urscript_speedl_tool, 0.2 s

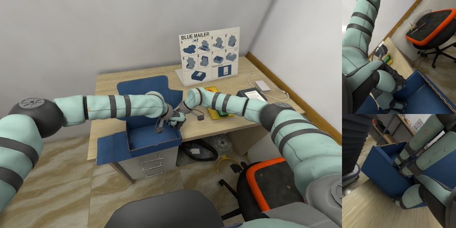R 31 601 380, 0 100 0, -97 0 -24, 5, tips 13 33 103, 17 50 104, 4 51 103. L 41 532 326, 0 100 0, -95 0 -31, 0, tips 11 -35 104, 19 -40 105, 3 -44 104. Base. Head -12 47. Camera 620, 2 80 60, 100 -2 0

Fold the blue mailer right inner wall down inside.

speedl(in_tool([0.002, 0.001, 0.004, 0.00, 0.00, 0.00]), a=5) # right
rq_move(255) # right
set_thumb([0.000, -0.005, 0.001]) # right
set_index([0.000, 0.000, 0.000]) # right
set_middle([0.001, 0.006, 0.001]) # right
speedl(in_tool([-0.001, -0.002, 0.041, 0.00, 0.00, 0.00]), a=5) # left
rq_move(254) # left
set_thumb([0.000, 0.000, 0.000]) # left
set_index([0.000, 0.000, 0.000]) # left
set_middle([0.000, 0.000, 0.000]) # left
set_base([0.000, 0.000, 0.00])
set_head([0.00, 0.00])
